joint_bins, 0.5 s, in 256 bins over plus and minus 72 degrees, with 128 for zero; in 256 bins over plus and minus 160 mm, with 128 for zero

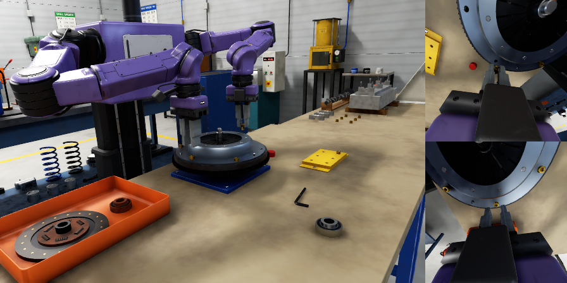R joints 66 42 107 119 -63 -123 24, 410 -108 133, 0 0 -100, 100 3 0, 22. L joints 102 47 70 123 -62 -91 35, 404 135 134, 0 0 -100, -92 -40 0, 12. Torso joints 789. Base. Camera 997 -664 361, -65 71 -28, 75 66 -5

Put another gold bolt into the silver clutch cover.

128 128 128 128 128 128 128 61 123 126 125 126 120 133 127 0 128 128 128 128
